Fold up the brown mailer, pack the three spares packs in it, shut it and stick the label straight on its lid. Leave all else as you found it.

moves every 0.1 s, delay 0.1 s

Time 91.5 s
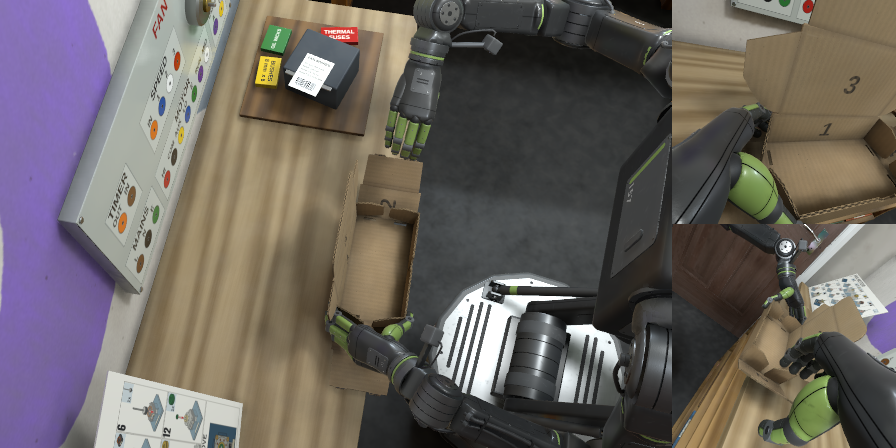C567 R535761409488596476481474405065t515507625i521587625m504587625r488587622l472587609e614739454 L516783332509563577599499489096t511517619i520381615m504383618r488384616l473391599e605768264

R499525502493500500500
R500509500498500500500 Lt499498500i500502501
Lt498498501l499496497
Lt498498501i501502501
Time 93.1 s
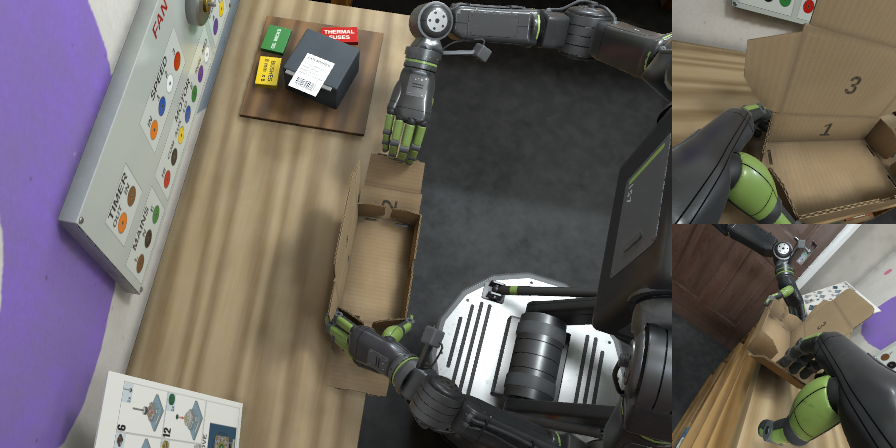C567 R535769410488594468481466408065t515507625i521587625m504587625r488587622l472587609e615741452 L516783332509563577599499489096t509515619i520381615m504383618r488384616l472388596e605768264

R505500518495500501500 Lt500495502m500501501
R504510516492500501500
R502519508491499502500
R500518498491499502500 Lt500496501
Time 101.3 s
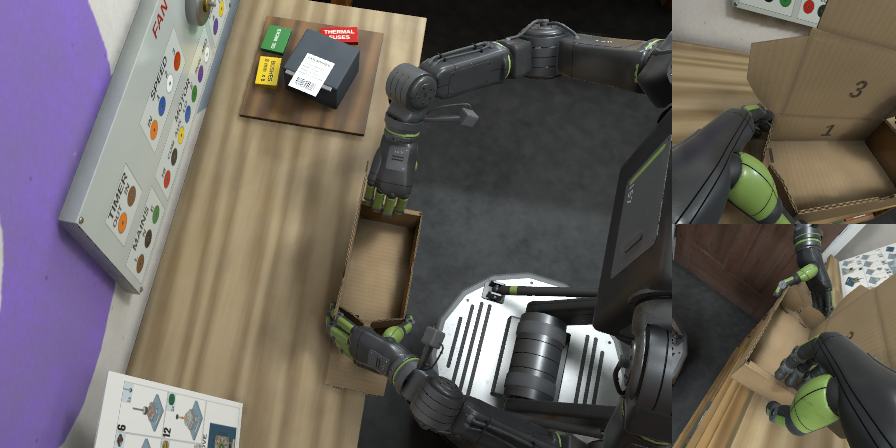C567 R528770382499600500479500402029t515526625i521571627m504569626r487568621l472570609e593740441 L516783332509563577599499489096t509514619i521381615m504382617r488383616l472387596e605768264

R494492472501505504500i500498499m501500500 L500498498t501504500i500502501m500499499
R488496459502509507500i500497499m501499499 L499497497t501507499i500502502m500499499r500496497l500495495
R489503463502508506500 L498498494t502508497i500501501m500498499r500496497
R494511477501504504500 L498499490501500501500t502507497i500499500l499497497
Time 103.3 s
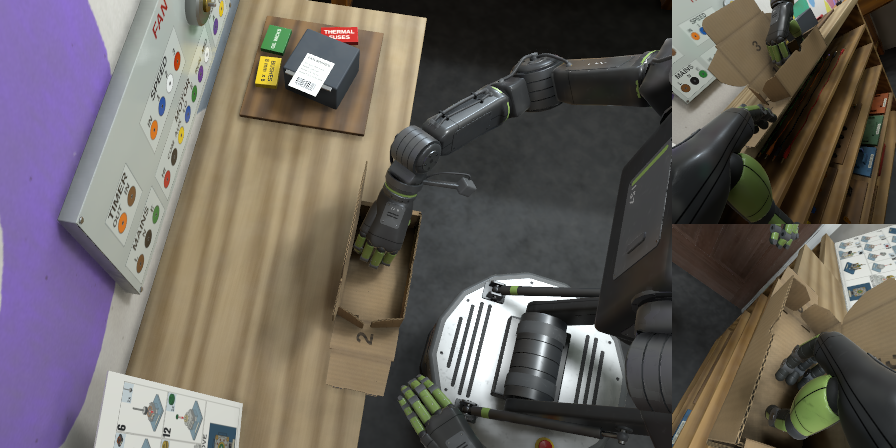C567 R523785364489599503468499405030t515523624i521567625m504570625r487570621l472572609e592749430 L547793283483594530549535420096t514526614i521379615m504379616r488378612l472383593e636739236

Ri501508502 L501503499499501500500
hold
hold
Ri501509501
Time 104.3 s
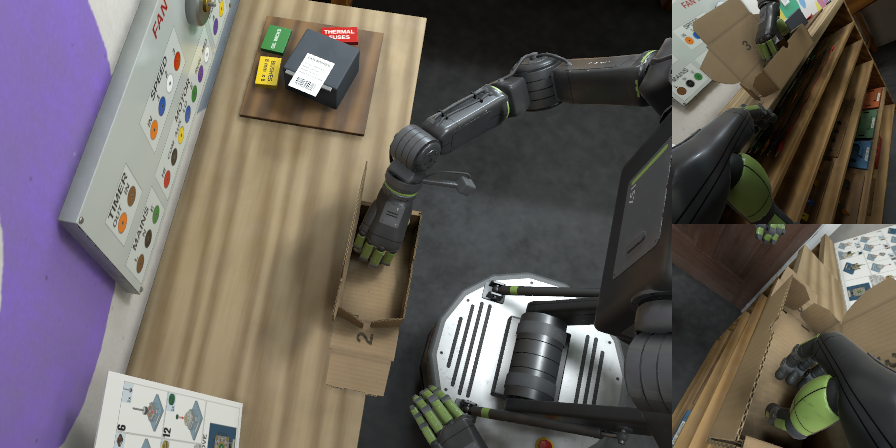C567 R523785364489599503468499405029t515525624i521568625m504570625r487570621l472572609e592749430 L548795282483594529547534419096t514526614i521379615m504379616r488378612l472383593e635739236

Rt501503500i500511502
hold
Lt501501500
Ri501512502 Lt516491505i501496498m500497500
Lt547464504i503489492m501491499r499495498l499498498
Rt501502500 Lt561433490i505483487m501478494r498491496l496499499
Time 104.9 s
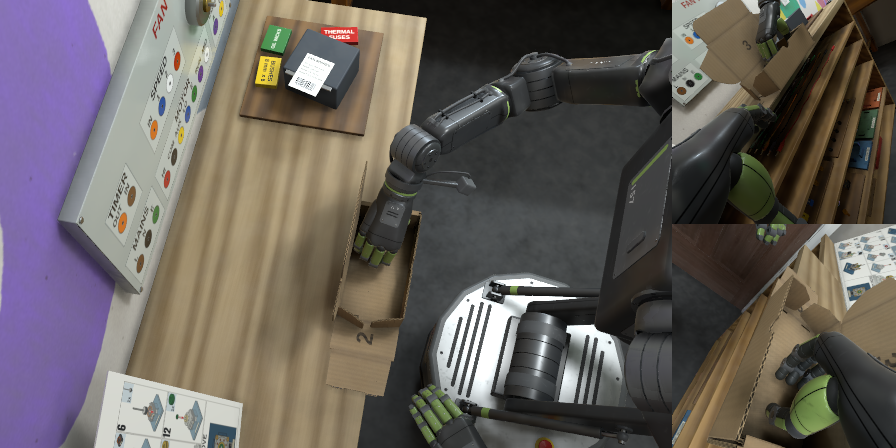C567 R523785364489599503468499405029t515525624i521568625m504570625r487570621l472572609e592749430 L548795282483594529547534419096t536514620i522374612m504375616r487377612l472383593e635739236

Lt545412470m501474488r496483490l492496496
Ri501513502 Lt503410459i503490491m500483490r496483488l490494493
Lt477435467i502494494m500493495
Lt473467485m500497498r499495495
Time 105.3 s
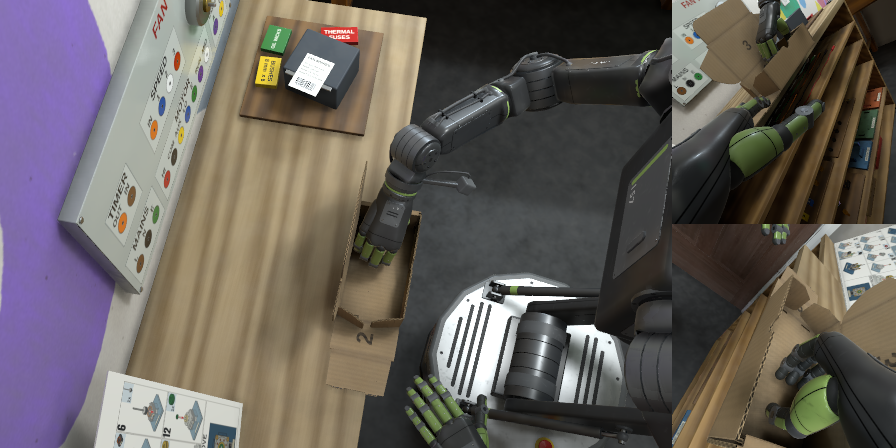C567 R523785364489599503468499405029t515525624i521568625m504570625r487570621l472572609e592749430 L548795282483594529547534419039t573407577i527358599m504349604r483357599l462379589e635739236

Rt501501500i500513503 Lt484490498i500499498m500497498l498497496
L498502501t493497500
Ri500514502 L496513502500501500500t497499500l499498497
Ri501515502 L492525503m500499498
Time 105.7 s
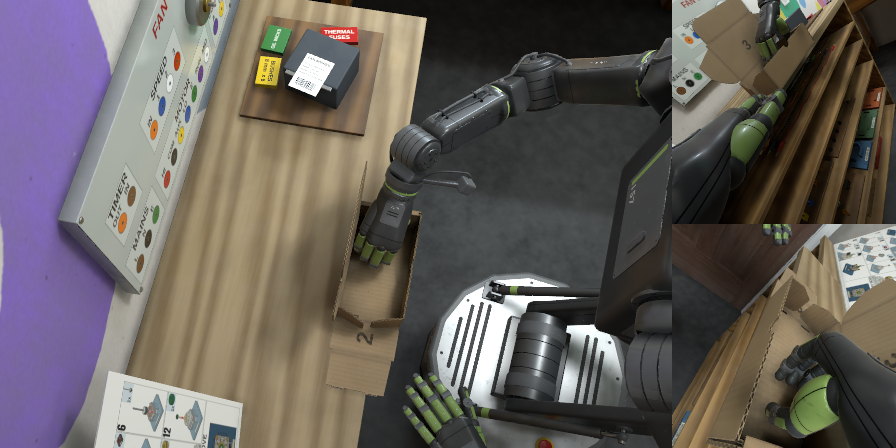C567 R523785364489599502468498405028t515526624i521567626m504570625r487570621l472572609e592749430 L548797283483594530547534419030t556396574i527357597m504346602r483355597l460377586e634741237

Ri501516502 L489529504
Rt500499500 L486527507
Ri501516502 L484519511m500499498
Ri501517501 L483509513m500498497
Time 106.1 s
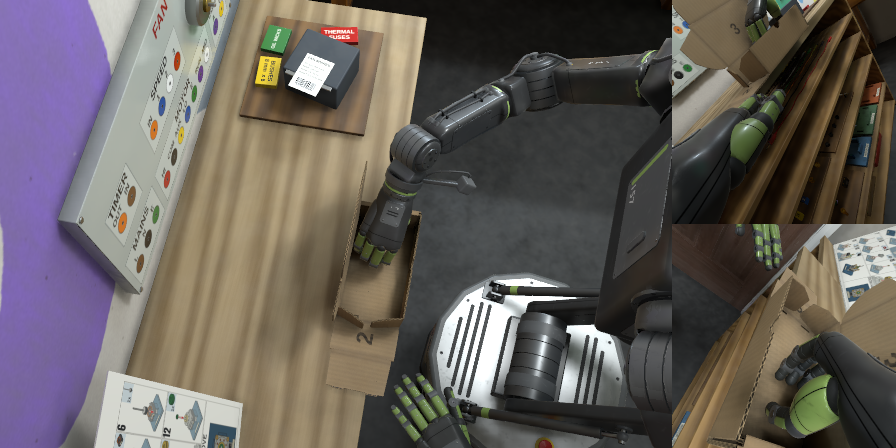C567 R523785364489599502468498405028t516526624i521567625m504570625r487570621l472572609e592749431 L543808286483594530547534419029t556396574i527357597m504348605r483355597l460378587e628748240

L482502513
Rt499498501i501517502 L482499512m500497497
Ri501517502 L487492508
Rt499497501 L493484503500501500500m500497496r499500501
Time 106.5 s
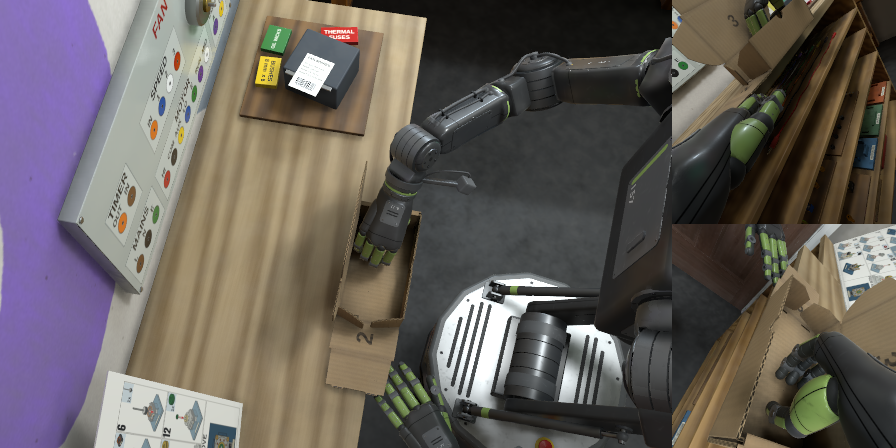C567 R523785364489599502468499405027t516527624i521569625m504570625r487570621l472572609e592749431 L536807291483594530547534418030t556396574i527357597m504347603r483355597l460378587e622751240

Rt499496501 L494475500500505500500m500498497
Rt499495501 L492470499500510500500m500501500r499500500
Ri501517502 L487467499498516499500m499499498
Rt499494501 L483467500497520499500r500499499
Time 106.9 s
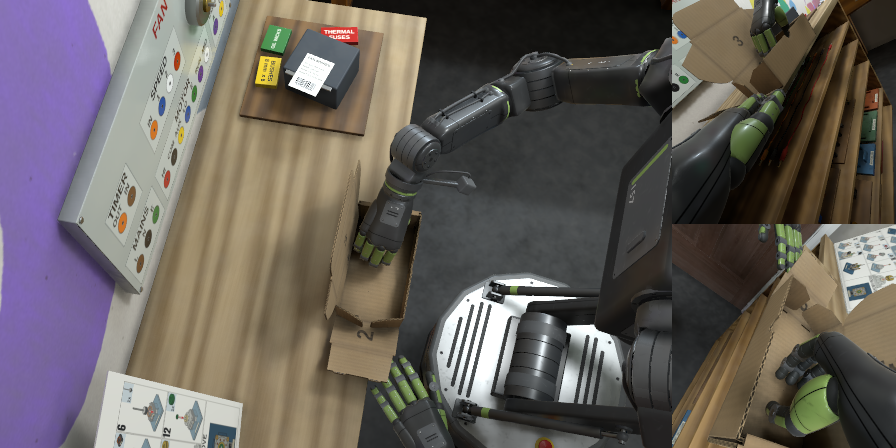C567 R523785364489599503468499405028t516526624i521569625m504570625r487570621l472572609e592749431 L533796290488595530535533412027t556396574i527357597m504351606r482355598l460378587e614747233

L479469505496520499500m500496496r500500499
Rt499495500 L478472509496519498500m500497497
Rt499496500 L476474513495519499500m500497496
L475476516495519500500m500496495
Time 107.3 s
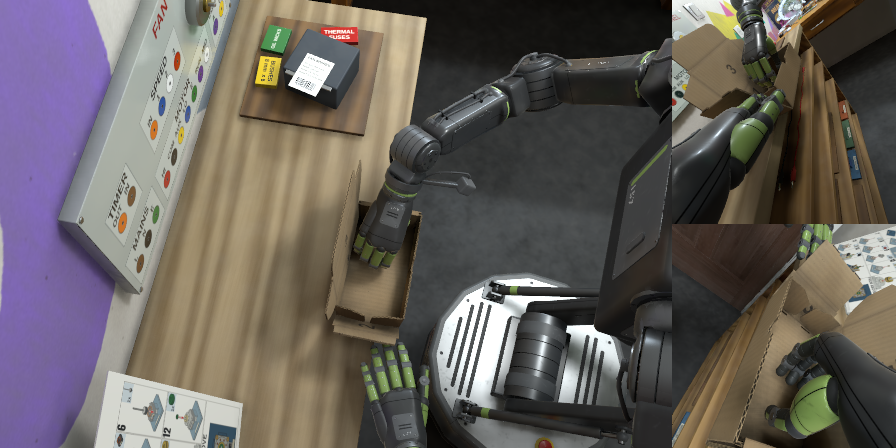C567 R523785364489599502468498405035t514522625i521574626m504570625r487570621l472572609e592749430 L524783293497596526508527404029t556396574i527357597m504349604r482356597l460378587e591742227

Rt500501500i500506501 L477478520495518500500
Rt501507499i500497500m500499500 L480480522496517500500m501498498
Rt501511498i499493499m500498500 L485484525500512500500m501498498
Rt502514497i499492498m500497499 L491489528504507499500
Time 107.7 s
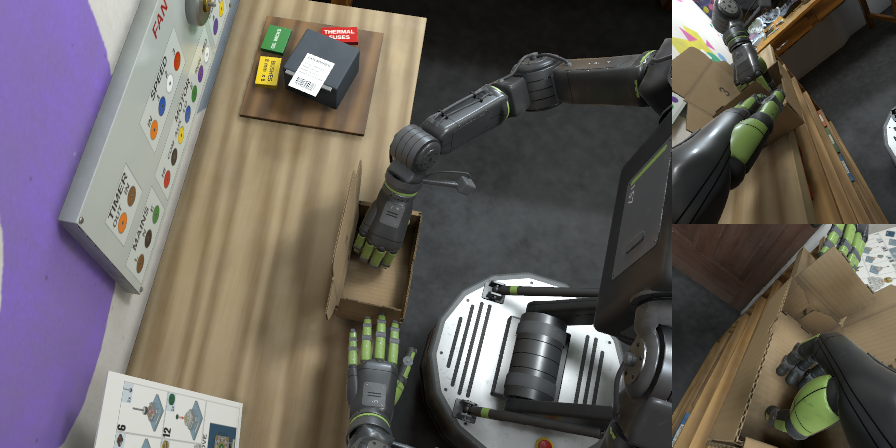C567 R523785363489599501468498405029t514526624i521572625m504569625r487570621l472572609e592749430 L516775302503597522485522404030t556396574i527357597m505346601r482356597l460378587e571741233

Rt501509498 L498498528504503499500
Rt500502500i500495500 L503507528
Rt499490502i500499501m500502501 L505516525m499499499
L504517518
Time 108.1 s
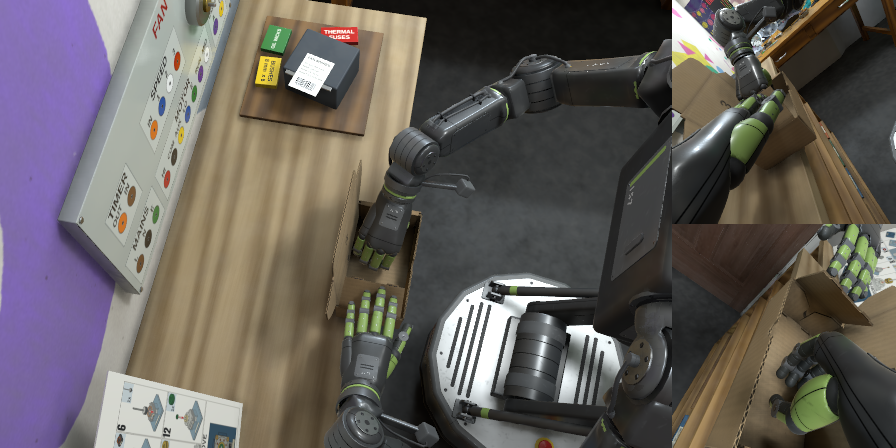C567 R523785363489599501468497405021t515533623i521570625m504567624r487570621l472572609e593749430 L516778313505597525482526405030t556396574i527357597m505345600r482356597l460378587e567746239

Rt500490502i500499502 L500501503m499500500
Rt500491502 L497484487m499501501
Rt500492502 L494481474m499501502
Rt500494501i500498500 L492487467
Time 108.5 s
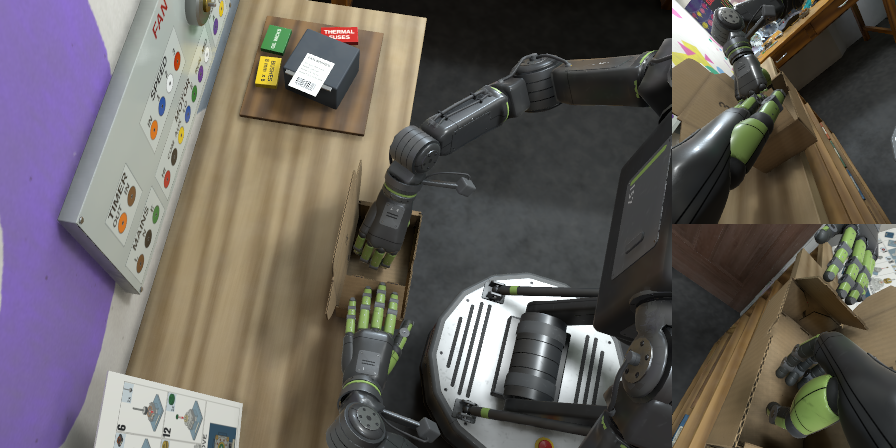C567 R523785363489599501468497405029t515525624i521570626m504569625r487570621l472572609e593749430 L516774309505597526482526405031t556396574i527357597m504345600r482356597l460378587e568743237

Rt500494501i501497500 L490493460m500502502
L489497454m500500501
L488501450
L488504453m501500500
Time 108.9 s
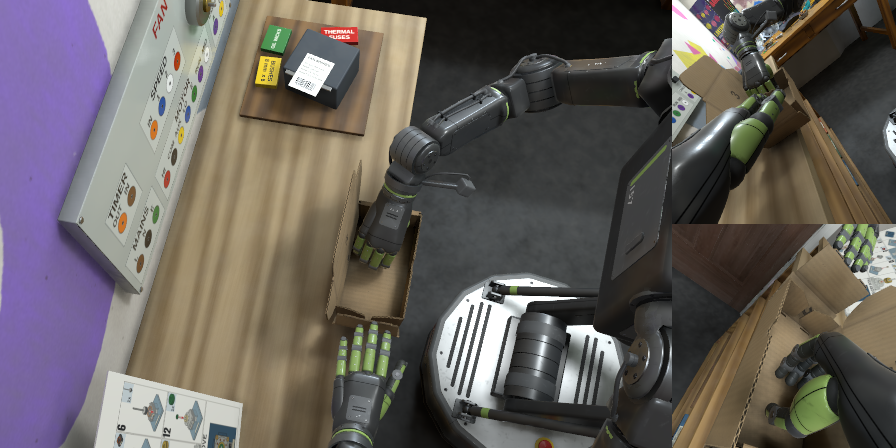C567 R522785363489599501468498405030t515525625i522570626m504569625r487570621l472572609e592749430 L511773290505596526482527405030t556396574i527357597m504346601r482356597l460378587e570737230

Ri500497499 L492505467m500501501
L496503484
L498501495l500499498
Ll499498497
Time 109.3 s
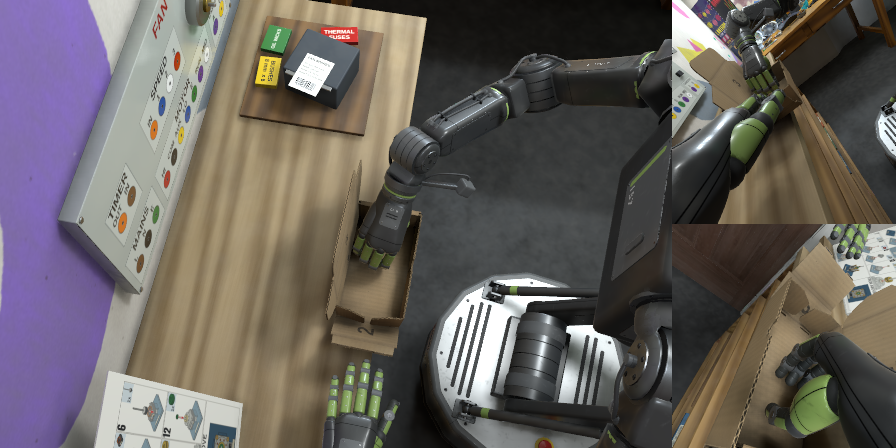C567 R522785363489599502468498405030t515525624i521570625m504569625r487570621l472572609e592749430 L509774280505596526482527405029t556396574i527357597m504347602r482356597l460378587e570735229

Rt500494501i499496500
Ll499498497
Ll500498497
Rt500494500
L500499502
Ri500496499 L501499502
hold
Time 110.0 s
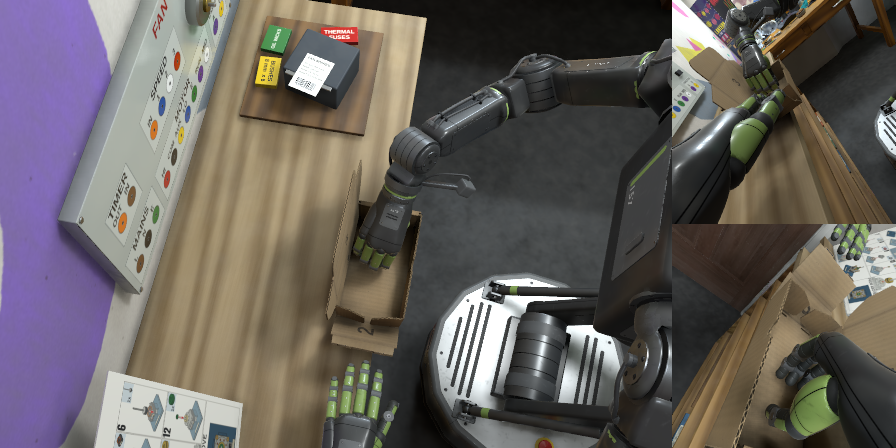C567 R523785363489599501468498405031t515523624i521570625m504569625r487570621l472572609e592749430 L509774280505597526482526405029t556396574i527357597m504347602r482356597l461378587e570735229

hold
Ri500495500
Rt501498501
Lt503502501i500501502l500498498
Rt501499501 Lt518519512i498509511m500506506r501502503
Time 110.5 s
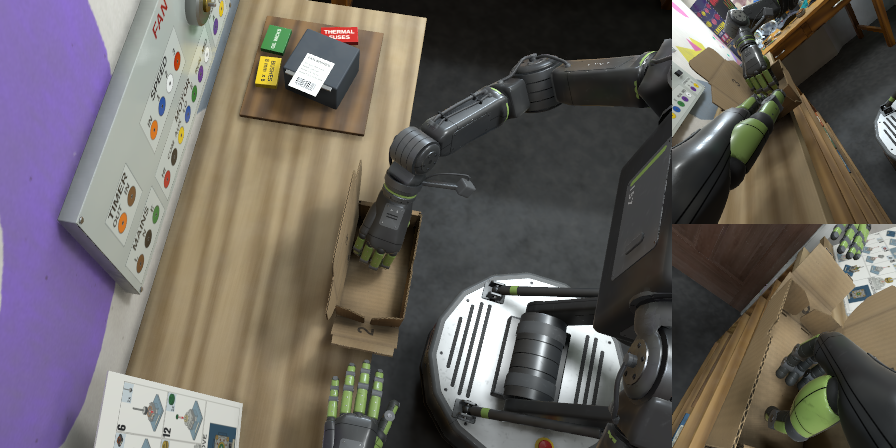C567 R523785363489599502468498405033t515522624i521570625m504569625r487570621l472572609e592749430 L509774280505597526482526405030t557397575i527357597m504347602r482356597l461378587e570735228

Rt501500501i500494500 Lt521547530i496522520m500519515r502509510l501501501
Lt499575543i495530522m500533519r504518515l505508509
Rt501500501 Lt455588538i497527516m500534515r504530519l508511511
Rt501501500i500494499 Lt446568520m500523508r503521512l508512511
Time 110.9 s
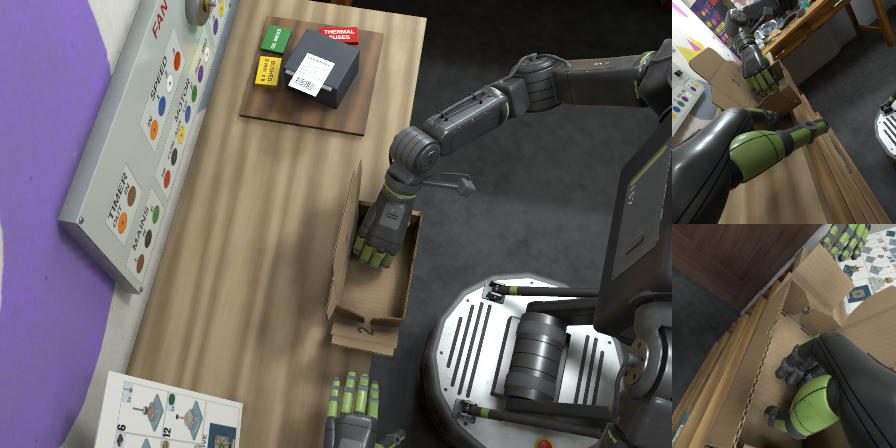C567 R523785363489599502468498405032t515522625i521570626m504569625r487570621l472572609e592749430 L509774280505597526482526405074t560472621i522387621m504380623r486376614l466384594e570735228

Lt460538503m500513503r502516507l505508506
Rt501501500 Lt483517497r501509503l503505504
Rt501502500 Lt490507498m500503500l502503502
Ri500493498 L500499505501500500500t494494500i500505501m500506499r500507501l502506504
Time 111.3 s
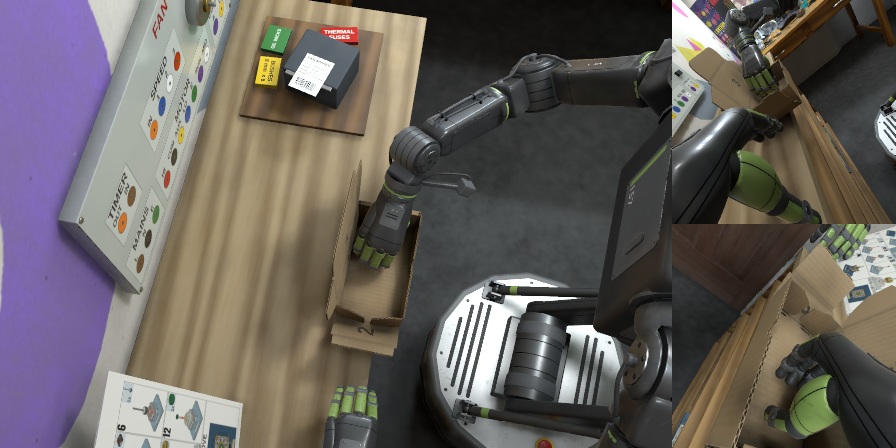C567 R523785363489599502468498405032t515522625i521570626m504569625r487570621l472572609e592749430 L509774280505597526482526405096t519511623i521394624m504393626r488393621l471393601e570735228

L501499512502500501500t496496501
Rt501503500 L503499522504500501500t499494501i500508501m500505500r500505500
L505499531506500501500t499498500i500504500m500501500r500506500l500503502
Ri500500501 L506498538507500501500t500491501i499504501m500502500l500504502
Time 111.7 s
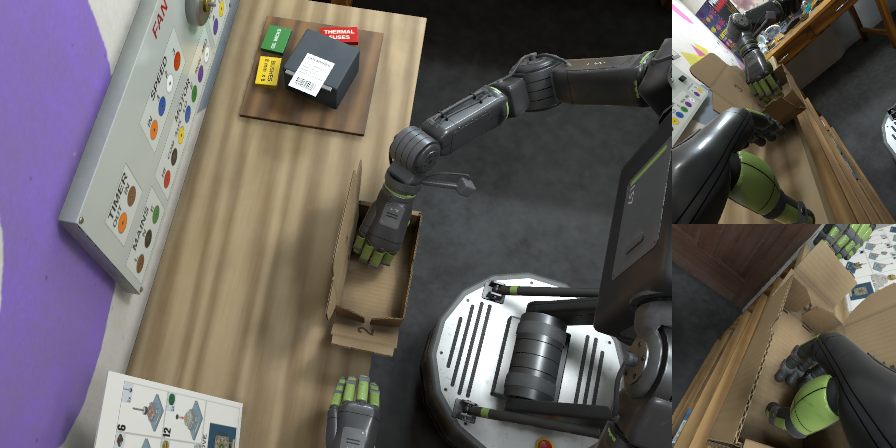C567 R523785364489599504468500405026t515526624i521564624m504569625r487570621l472572609e592748430 L511774289503595531482531407089t515504625i521402625m504399625r488400622l472399604e571739231

Rt501499501i500501501 L507497541508500501500t500499500i500501500m500504500
Ri500502501 L507495540508500501500t500493501i500506501r500505500l500505502
Ri500504501 L507494536507500500500t500480501i500512501m500506501r500505500l500505502
Ri500505501 L506492532506500499500t501465498i499519500m500509500r500504500
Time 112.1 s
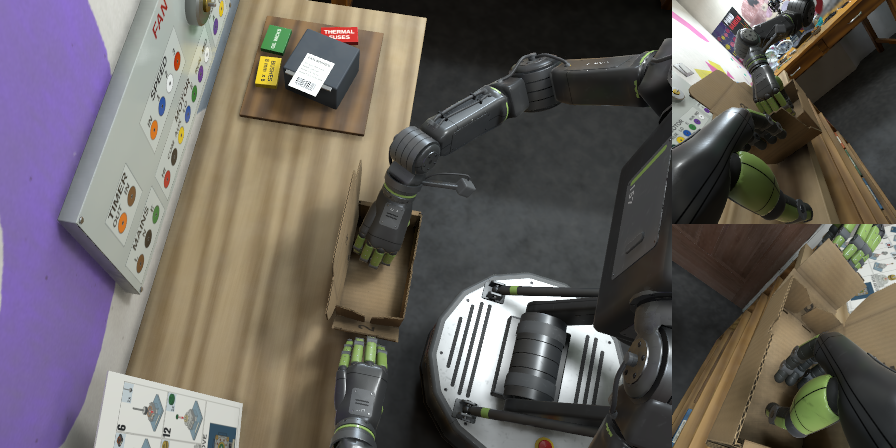C567 R523785364489599504468500405026t515525624i521564624m504569625r487570621l472572609e592748430 L514772305502591541482541411072t515494626i521409626m504404625r488406622l472405607e572745236

Rt501498500i500506501 L505490530505500499500t502467495i499518499m500510500r500503500l500503501
Ri500507501 L505491528505500499500t501481494i500516497m500512499r500508500l501507502
Ri500507502 L505493525505500499500t499521500i501494499m500506500r500508500
Ri500508502 L504497521505500499500l500505501
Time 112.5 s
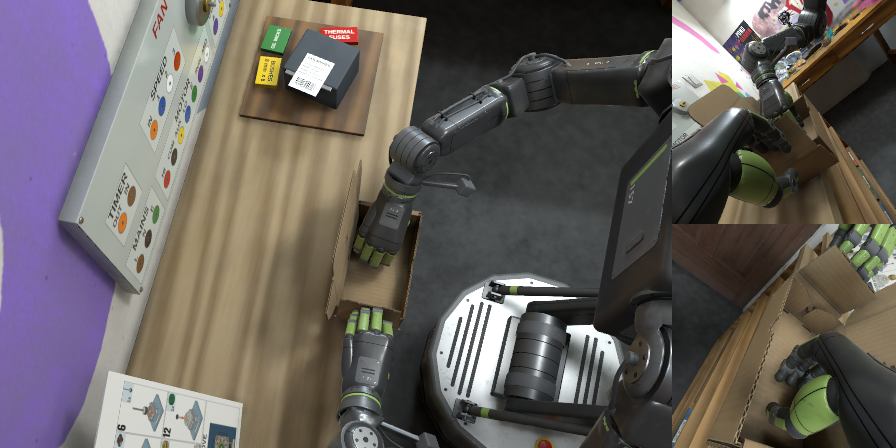C567 R523785364490599504468500405026t515525624i521564624m504569625r487570621l472572609e592748430 L516769317504588548482548414031t516469622i521427625m504418625r488414622l473412609e571749241

Rt500497501i500509502 L503500517506501499500t499521502
Ri501510502 L502503515507501499500m499499500
Ri501511502 L502504514506500499500i500497500m500499500
Ri501512503 L502507514504500499500t500499500i500498500r500501500l500501500
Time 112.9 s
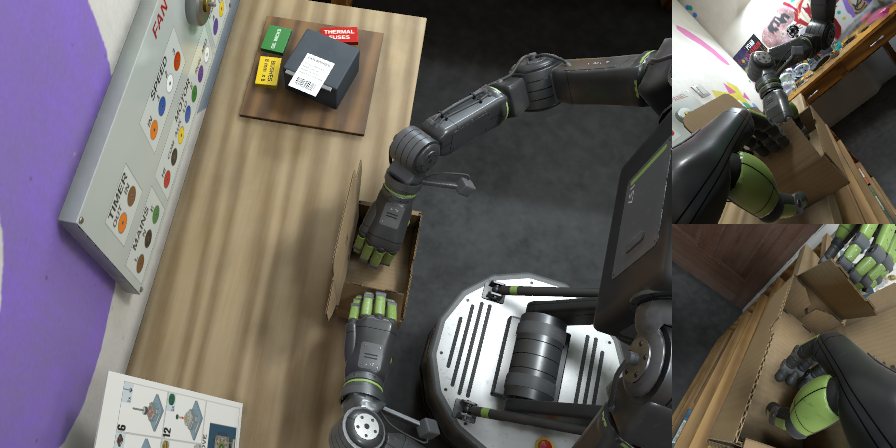C567 R523785364489599504468500405026t515526624i521565624m504569625r487570621l472572609e592748430 L518769324505583556482556419057t515489624i521418625m504418625r488416622l472414609e572753245

Ri500513503 L502511515t500499500i500499501
Rt500496502i500514503 L502513515499500500500t500496500i500502500m500501500r500505500l500504500
Rt500495502i500515503 L502511513497500501500t501486499i500507500m500504500
Rt500495501i501516502 L502508510493499502500t501477496i500512499m500507499r500506500l500505500
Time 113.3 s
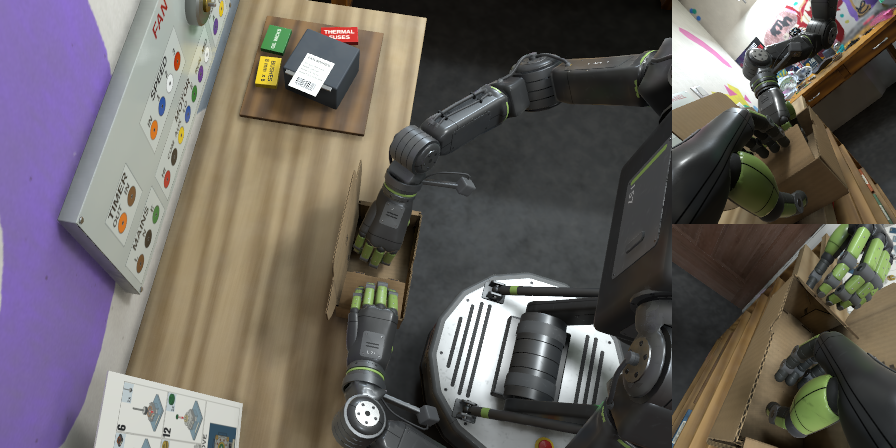C567 R523785364489599503468500405026t515527625i521566625m504569625r487570621l472572609e592748430 L519774330506583555482555419049t515484624i521421625m504419625r488420622l472418609e572755249

Rt500494501 L501506509488499503500t502467491i499518497m500511498l500504500
Ri501516502 L501506508482499503500t502479494m500509498r500507500l500507500
Rt500494501 L502507510479499503500t501486497i500508499m500506500r500507500l500507500
Rt500494501 L503510511477499504500t500494500i500500501m500501501
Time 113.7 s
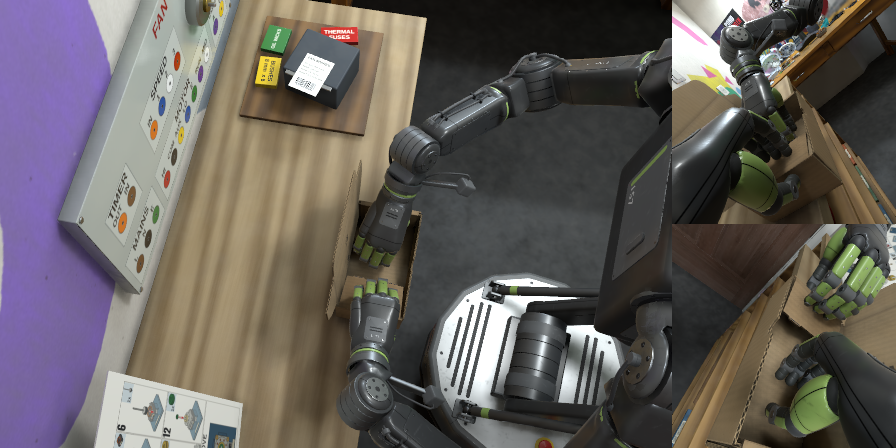C567 R523785363489599504468500405029t515524625i521568625m504569625r487570621l472572609e592748430 L519777331501594534482534408023t516470622i520435623m504430623r488428622l472426609e567752247

Ri501515502 L503514510476498504500t500495500i500497501m500499501
Rt500495500i501515502 L502516507478498503500t501495499i500499500
Ri501515502 L500513504483499503500t502491498
L500510501489500502500t502486497i500506499m500504500r500504500l500504500
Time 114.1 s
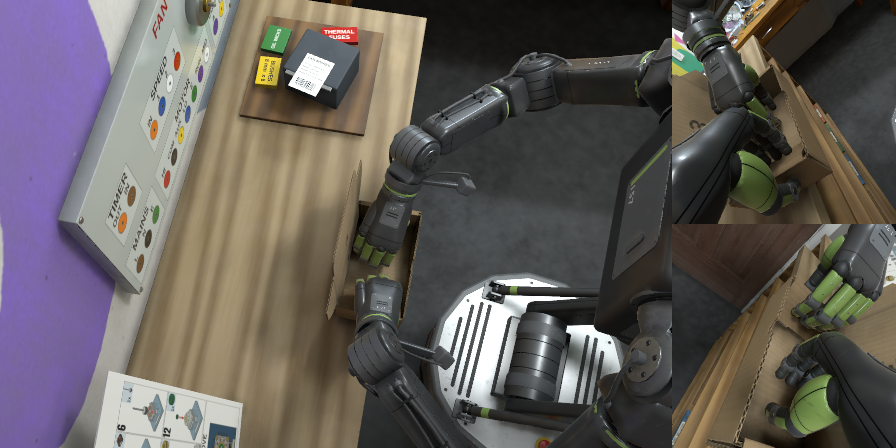C567 R523785364489599502468499405030t515524624i521569625m504569625r487570621l472572609e592749430 L519781332495600503482502402028t515474623i520432624m504429624r488430622l472428609e559750251

L500508500494500501500t502485497
Ri500514502 L500507499496500500500t502485496i500506499m500504499
L500507499t502484496i500506499m500503499r500503500l501503500
L500506499498500500500t502484495i500506499m500503499
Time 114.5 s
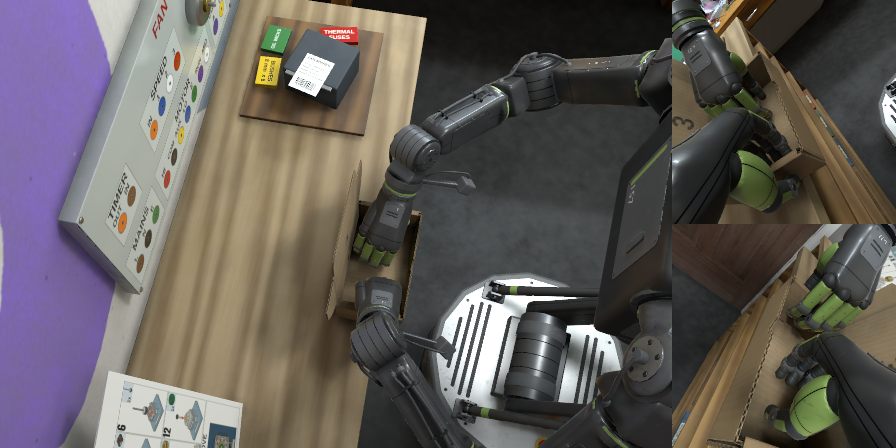C567 R523785364489599502468498405031t515523624i521569625m504569625r487570621l472572609e592749430 L519783331493600497482496402019t515469622i520436624m504434624r488434622l472432609e558749251

Rt500497501 L499506498t502484495i500507499
L499505497499500499500t502483495i500509499m500503500r500504499l500501500
Rt500498501 L499505496t502482494i500510497m500504499
L499506495t503480494i500512497m500505499l500502500
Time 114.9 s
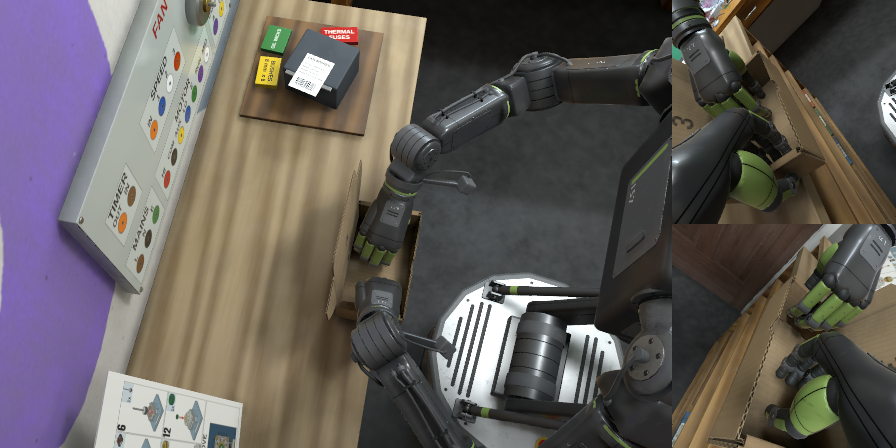C567 R523785364489599502468498405031t515523625i521570626m504569625r487570621l472572609e592749431 L519783330493600496482495402018t515468623i521435624m504434624r488435622l473434609e558749251

Lt503480493i500513497m500506499
Rt500497500i501512501 L499505496t503479492i500513496m500506498r500504499
Lt503478492i499514496m500507498
Lt503477491i499515496r500505498
Ri501511501 Lt503476490i499515495
Rt500498500
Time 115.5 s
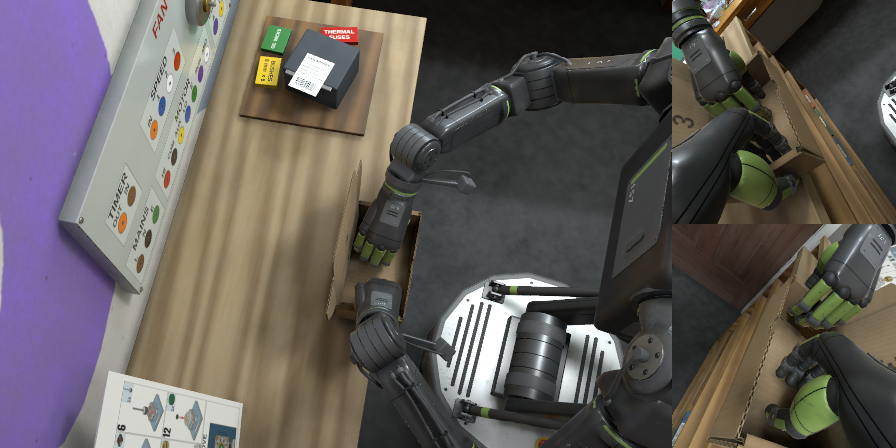C567 R523785364489599502468498405031t515524624i521571625m504569625r487570621l472572609e592749431 L519783330493600497482496402017t515466623i520436625m504434625r487436622l473436609e558749251

Lt504474489i500517494m500508497
Ri501510502
Lt504472487i500518494
hold
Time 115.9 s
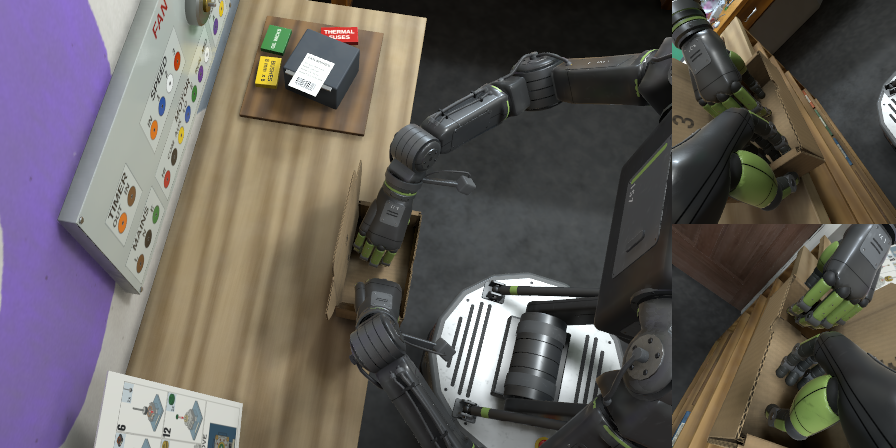C567 R523785364489599502468498405031t515523624i521571625m504569625r487570621l472572609e592749430 L519783330493600497482496402016t515466623i521436624m504435624r487436621l473436609e558749251

Rt499499501i500510502
hold
Ri500510502
Rt499500500i501509501
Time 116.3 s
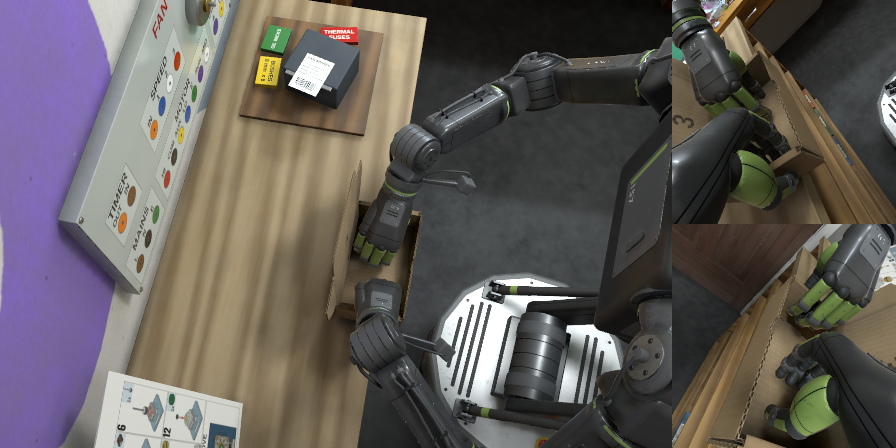C567 R523785364489599502468498405031t515523625i521570626m504569625r487570621l472572609e592749430 L519783330493600497482496402016t515466623i521436624m504434624r487436621l473436609e558749251

hold
R501514502
hold
hold
Ri501508501 L499506497500500499500t502485495i500509498m500505499r500502500
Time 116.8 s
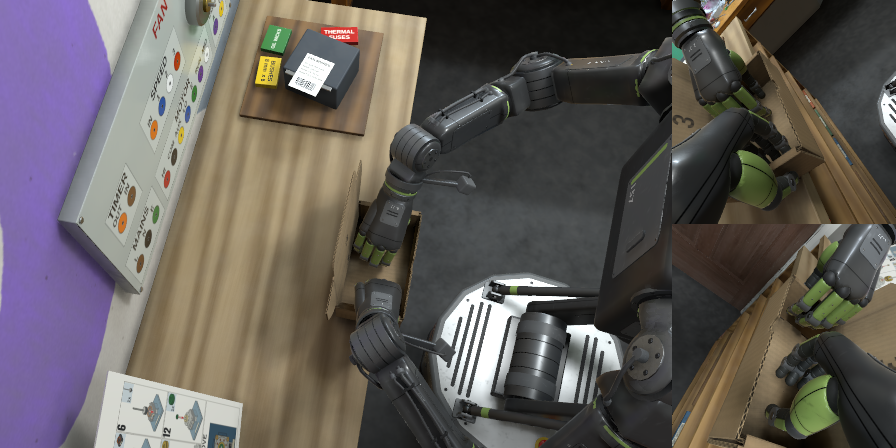C567 R523785364489599502468498405031t515524624i521571626m504569625r487570621l472572609e592749430 L519783330493600497482496402016t515466623i521436624m504435624r487436621l473436609e558749251

L499506498501500499500t500501500i500501500m500501500r500501500
Ri500507501 L500506499502499499500t500502500i500498500m500498500r500498500l500498500
Rt499500501 L500507500502499499500t500504500i500496500m500495500r500496500l500495500
Lt500508500i500493500m500492500r500494500l500490500
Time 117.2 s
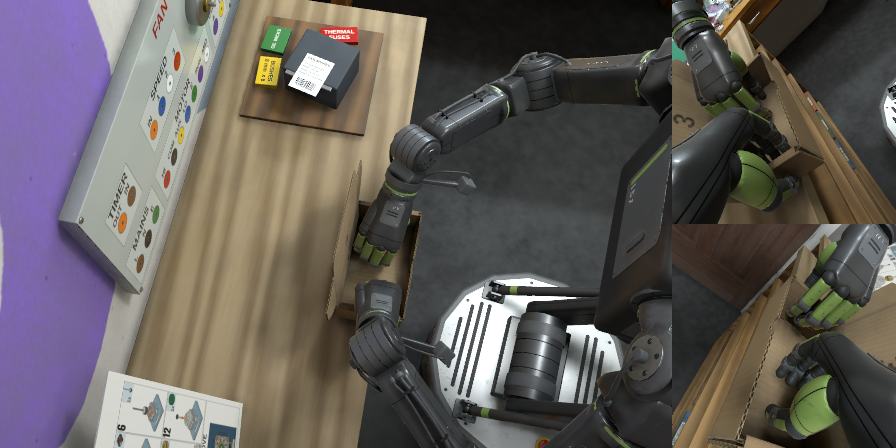C567 R523785364489599502468499405031t515523625i521570625m504569625r487570621l472572609e592749430 L519784330494600500483499402022t515469623i521433625m504432625r487433622l473434609e560749250

Rt500501500i501507502 L499503500t500499500i500501500m501500500r501500500l500501500
Ri501506502 L499502500t502482496i500510498m500507499r501503499
L499502500t503468489i499518495m500512497r500504499
L498501500t504469487i499518495m500510497r500505499
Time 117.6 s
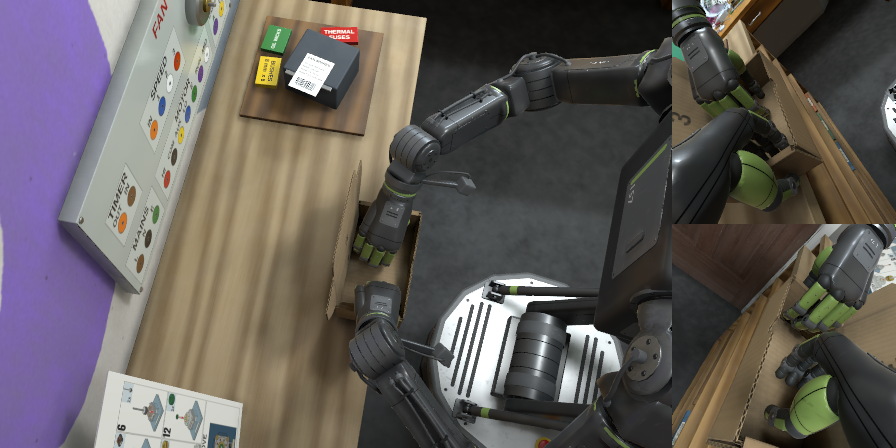C567 R523785364489599502468499405031t515523625i521569626m504569625r487570621l472572609e592749430 L519785330494600500483499402019t515467623i521433624m504432625r488433621l472434609e560750250

Rt499503500 L497501500
L495500501501500500500r500504499l500501500
L494499502t503472487i500514495m500507498r500504499l500502500
Rt499504499 L493499504i500512496m500506499l500503500
